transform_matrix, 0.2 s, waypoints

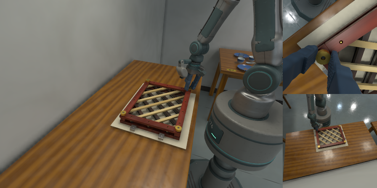R 256 -236 76, 9 3 -100, 96 26 9, 26. Base. Camera 571 569 576, -3 -83 -56, -100 3 2
matrix: -0.263 0.961 0.086 0.256 0.965 0.262 0.028 -0.236 0.004 0.090 -0.996 0.076; gripper: 0.026
base: 0.000 0.000 0.000

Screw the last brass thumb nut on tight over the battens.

matrix: 0.216 0.972 0.088 0.257 0.976 -0.215 -0.024 -0.243 -0.004 0.091 -0.996 0.076; gripper: 0.017
